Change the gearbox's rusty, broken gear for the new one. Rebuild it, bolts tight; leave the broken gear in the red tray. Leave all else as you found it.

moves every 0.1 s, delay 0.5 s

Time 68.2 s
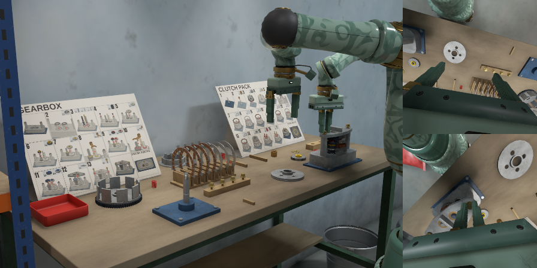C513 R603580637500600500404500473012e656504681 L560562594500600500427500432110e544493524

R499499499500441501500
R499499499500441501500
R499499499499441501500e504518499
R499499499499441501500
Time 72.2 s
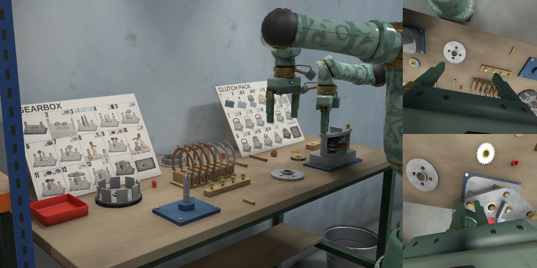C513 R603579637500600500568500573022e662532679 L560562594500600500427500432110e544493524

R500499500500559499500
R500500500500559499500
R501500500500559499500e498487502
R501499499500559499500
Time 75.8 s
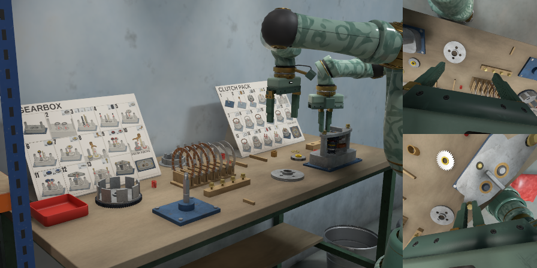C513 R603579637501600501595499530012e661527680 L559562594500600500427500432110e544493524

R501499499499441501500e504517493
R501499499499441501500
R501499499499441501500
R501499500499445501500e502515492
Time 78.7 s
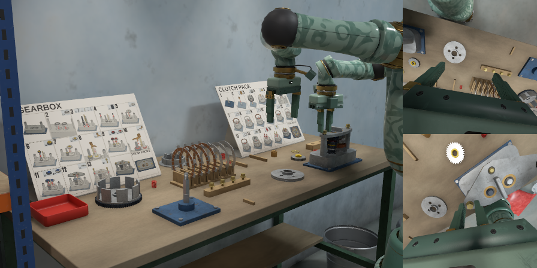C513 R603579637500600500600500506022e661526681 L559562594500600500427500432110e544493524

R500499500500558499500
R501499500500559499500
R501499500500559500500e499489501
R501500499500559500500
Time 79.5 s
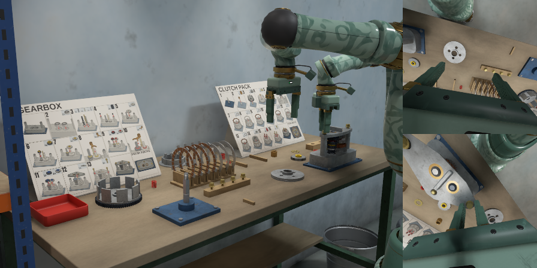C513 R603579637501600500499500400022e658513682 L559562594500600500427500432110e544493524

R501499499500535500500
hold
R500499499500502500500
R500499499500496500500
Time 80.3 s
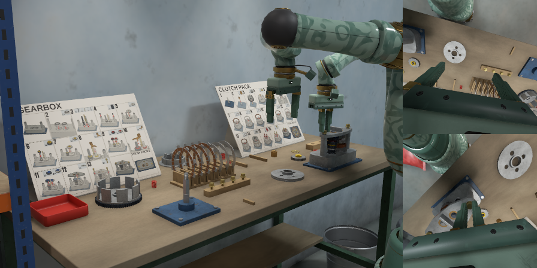C513 R603579637500600500404500473012e656503681 L559562594500600500427500432110e544493524

R500499499500440501500
R500499499499440501500
R500499499499440501500
R500499499499441501500
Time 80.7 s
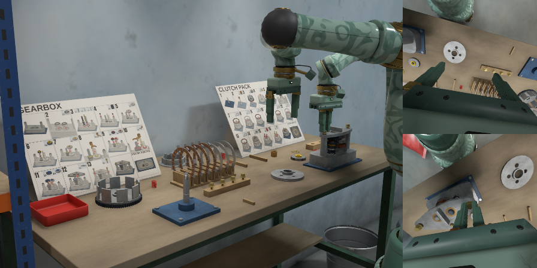C513 R603579637500600500432500426012e657508682 L559562594500600500427500432110e544493524

R500499499499440501500e503518499
R500499499499440501500
R500499499499440501500
R499499499500440501500
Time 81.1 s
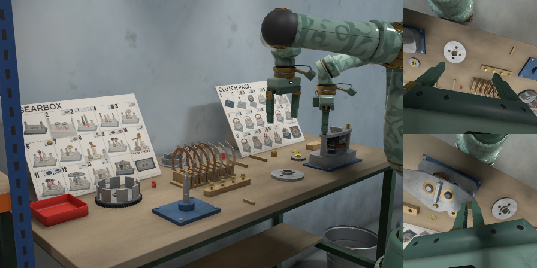C513 R603579637501600500513500401012e659514682 L559562594500600500427500432110e544493524

R499499499500440501500e503517496
R500499499499441501500
R500499499499440502500
R500499499499440502500
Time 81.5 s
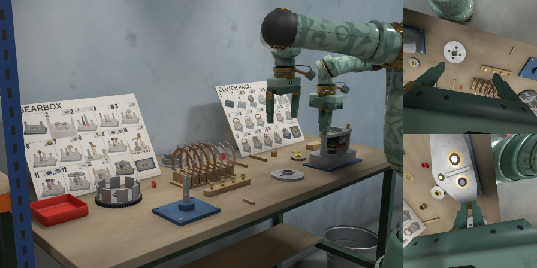C513 R603579637501600500578500437012e660521682 L559562594500600500427500432110e544493524

R500499499499441501500e502517495
R500499499500441501500
R500499499500441501500
R500499499499441501500e503516492
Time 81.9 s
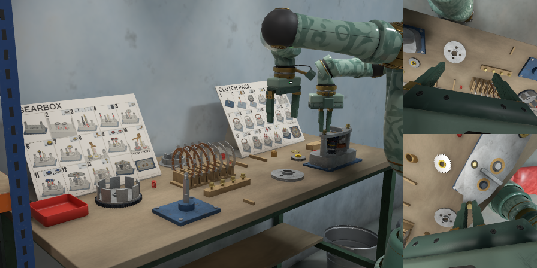C513 R603579637501600501595499530012e661527680 L559562594500600500427500432110e544493524

R500499499499441501500
R500499499499441501500
R500499499499441501500e502516492
R500499499499445501500
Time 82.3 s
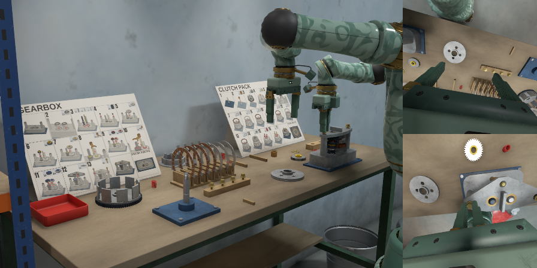C513 R603579637500600501548499588012e662533678 L559562594500600500427500432110e544493524

R500499499500465501500
R500499499500487501500
hold
hold
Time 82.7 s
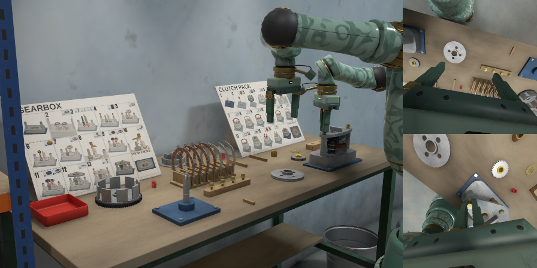C513 R603579637500600501454500589012e663540675 L559562594500600500427500432110e544493524

R500499499500500500510
hold
R500500500
hold
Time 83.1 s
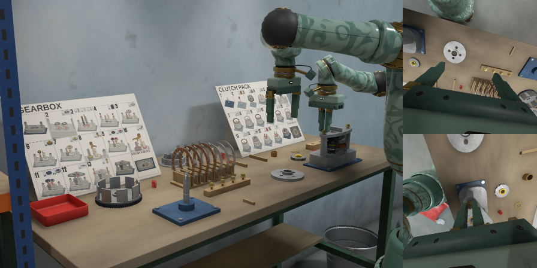C513 R603579637500600501429499570012e663542674 L560562594500600500427500432110e544493524

R500500500500504500500
R500499500500524500500
R501499500500546500500e499490506
R501499500500557500500
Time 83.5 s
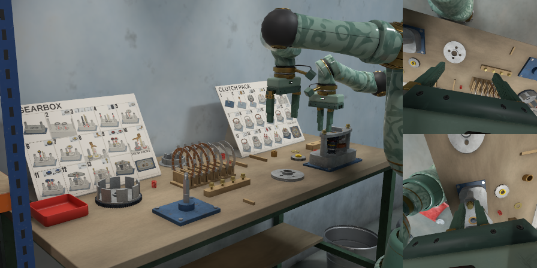C513 R603579637500600501429499570022e663542674 L559562594500600500427500432110e544493524

R501500499500559499500
R500499500500559499500
R500499500500559500500e498487506
R500499500500559500500
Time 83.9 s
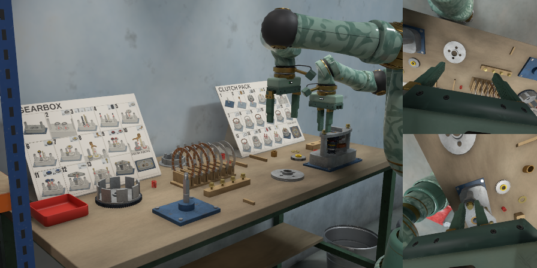C513 R603579637500600501456499590022e663540675 L559562594500600500427500432110e544493524

R501500500500559499500
R501499500500559499500
R501499500500559499500e498487504
R500499500500559499500
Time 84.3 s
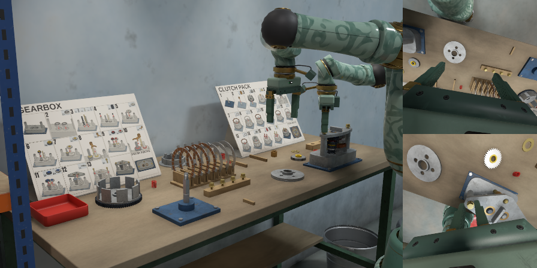C513 R603579637500600501551500586022e662533678 L559562594500600500427500432110e544493524

R500500500500559499500
R500499499500559499500
R501499499500559499500e498487503
R501499499500559499500
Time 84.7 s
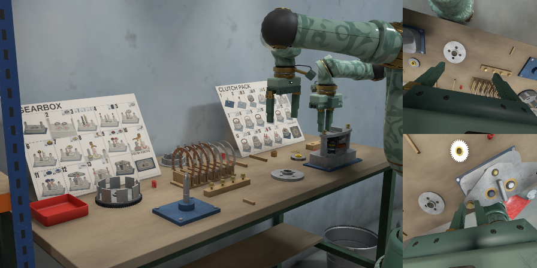C513 R603579637500600501596500527022e661527680 L559562594500600500427500432110e544493524

R501500500500559499500
R500499500501558500500
R500499500500558499500
R501499500500559499500e498487500
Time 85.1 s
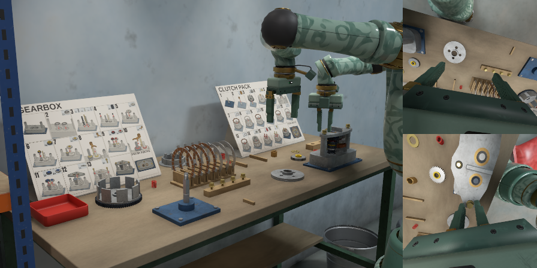C513 R603579637500600500583500444022e660521682 L559562594500600500427500432110e544493524

R501500500500559499500
R501500499500559500500
R500499500500559500500
R500499500500559499500
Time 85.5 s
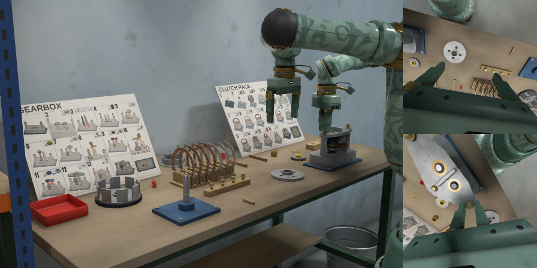C513 R603579637500600500511500401022e658514682 L560562594500600500427500432110e544493524

R501499500500555499478
R501499500500535500500
R500499500500513500500
hold
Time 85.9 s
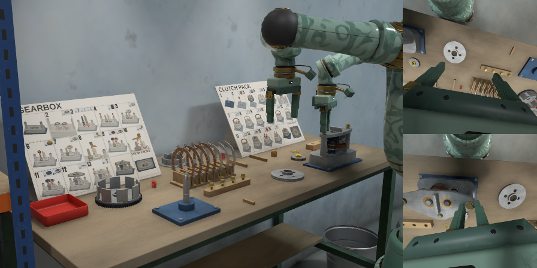C513 R603579637500600500423500436022e657507682 L560562594500600500427500432110e544493524

R500499500500496500500
R500499500500476500500e502511502
R500499500500455501500
R500499500499445501500
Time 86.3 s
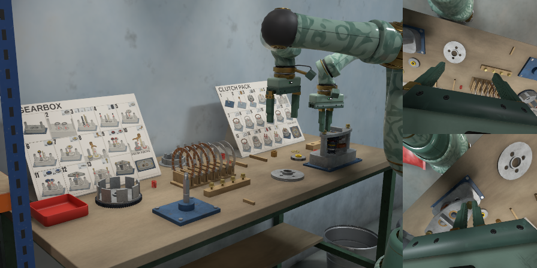C513 R603579637500600500404500474012e656503681 L560562594500600500427500432110e544493524

R500499499499443501500
R500499499500443501500
R500499499500444501500
R499499499499444501500
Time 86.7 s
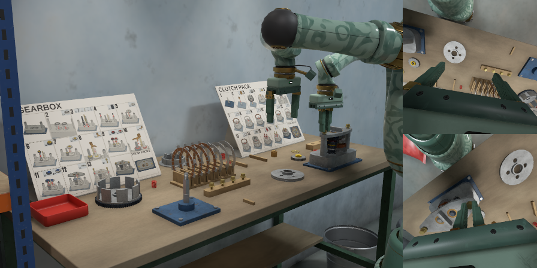C513 R603579637500600500424500435012e657506682 L559562594500600500427500432110e544493524

R499499499499443501500e504518500
R499499499499443501500
R499499499499443501500
R499499499499443502500
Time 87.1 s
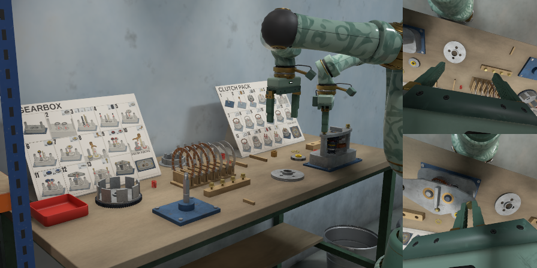C513 R603579637501600501497501400012e658512682 L559562594500600500427500432110e544493524

R499499498499443502500
R500499498500443501500e503517497
R500499498500443501500
R500499498499443501500
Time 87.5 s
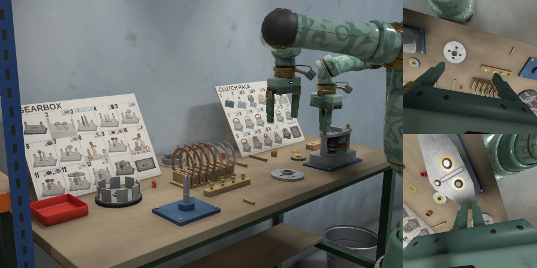C513 R603579637501600501573500431012e659519682 L560562594500600500427500432110e544493524

R500499498499443501500
R500499498499443501500
R500499498499443501500e503517494
R500499498499443501500
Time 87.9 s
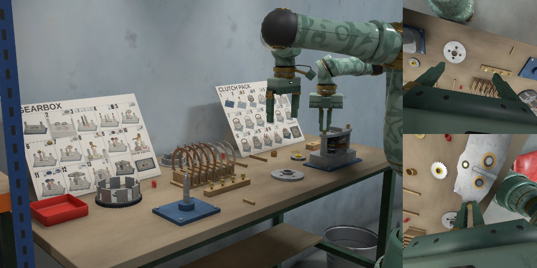C513 R603579637501600501600499508012e660525681 L559562594500600500427500432110e544493524

R500499498499443501500
R500499499499443501500
R500499499499443501500e503517493
R501498499499443501500
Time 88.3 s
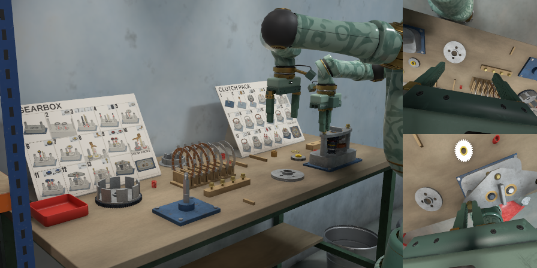C513 R603579637501600501568499573012e661531679 L559562594500600500427500432110e544493524

R501497499499443501500
R500496499499443501500e502514491
R500498500500447501500e501514490
R500499500501467500500
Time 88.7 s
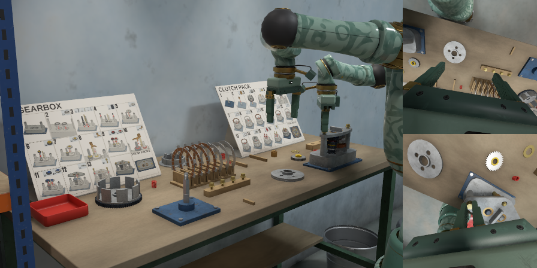C513 R603579637500600501491499600012e662537677 L559562594500600500427500432110e544493524

R501499500500488500500
hold
hold
hold
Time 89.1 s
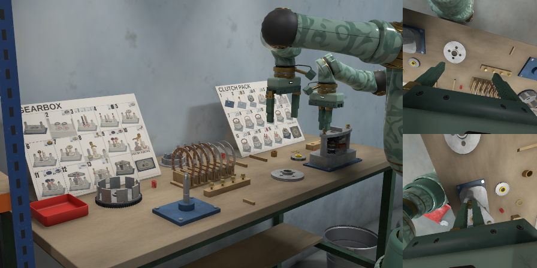C513 R603577637500600500421500561012e663543673 L560562594500600500427500432110e544493524

hold
R500502500
R500504500500500500512
hold
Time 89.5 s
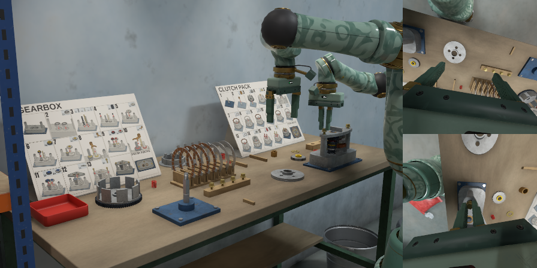C513 R603577637500600500415500552012e663543673 L560562594500600500427500432110e544493524

hold
hold
R501498500501502500500
R502492501501513500500
R503486502500526500500
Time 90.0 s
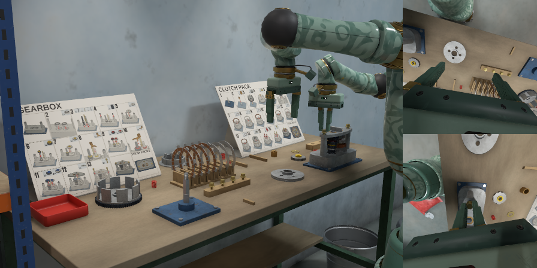C513 R603579637500600500415500552024e663544672 L560562594500600500427500432110e544493524

R504487504500540500500
R504492504500550499500e501481513
R505496505500555499500e503484511
R505497505500555499500e504484511
R505498505500555500500e504483511
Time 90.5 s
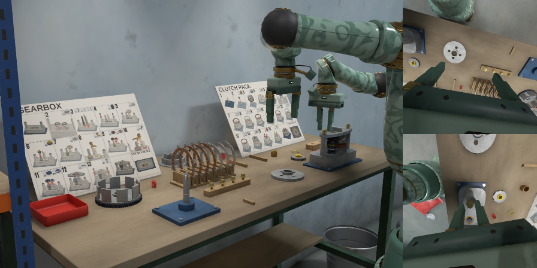C513 R603576637500600501422499563024e663540675 L559562594500600500427500432110e544493524

R506499505500555500500e504484511
R506499505500555499500e504484510
R505499505500555499500e504484509
R505499504500555499500e504484508
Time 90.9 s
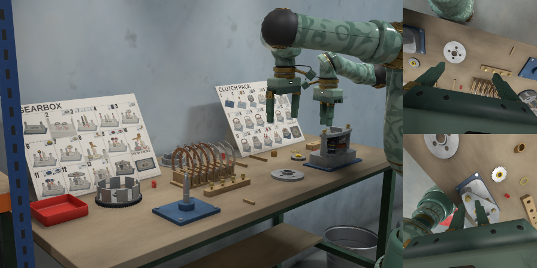C513 R605574639500600501484499599024e664532680 L559562594500600500427500432110e544493524

R506499504500555499500
R506499505500555499500
R505499505500555500500
R505499505500555500500
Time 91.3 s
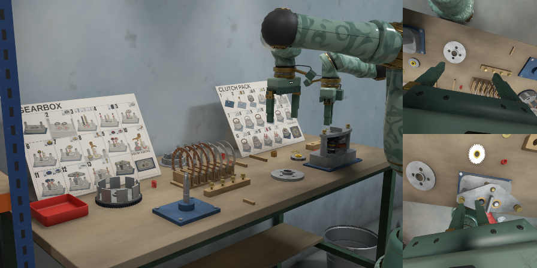C513 R607573641500600501561500579024e665525685 L559562594500600500427500432110e544493524

R505499504500555499500e504487505
R505499504500555499500
R505500505500555499500
R506500505500555499500
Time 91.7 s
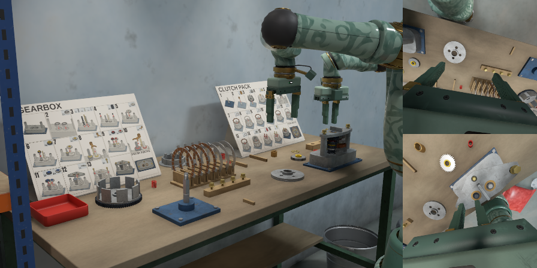C513 R610573644500600501600500499024e667518688 L559562594500600500427500432110e544493524

R506499504500555499500
R505498504500555500500
R505499505500555500500e505487503
R505499505500555499500e505488503
